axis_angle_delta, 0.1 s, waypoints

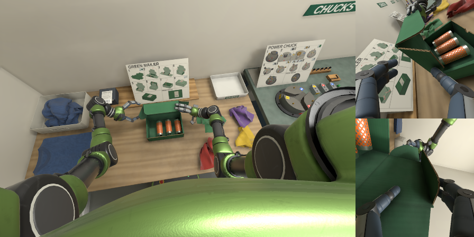R 528 -102 983, 37 92 11, -32 2 95, 69, tips 0 -39 145, 12 48 147, -12 46 147. L 565 142 980, 19 -91 -36, -70 13 -70, 68, tips 0 42 145, 12 -43 147, -12 -43 147. Base. Camera 91 -12 1785, 41 -9 -91, -21 -98 0

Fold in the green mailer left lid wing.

right position: 0.2 -0.3 0.3; rotation: -0.62 -0.63 0.48 0.8; gripper: 7.6; thumb: 0.0 -1.5 0.0; index: 0.0 -1.0 0.0; middle: 0.0 -0.3 0.0
left position: -0.5 -2.0 -0.6; rotation: 0.47 0.88 0.11 6.6; gripper: 7.0; thumb: 0.0 0.2 0.0; index: 0.0 0.0 0.0; middle: 0.0 -0.1 -0.1
base: 0.0 0.0 0.0
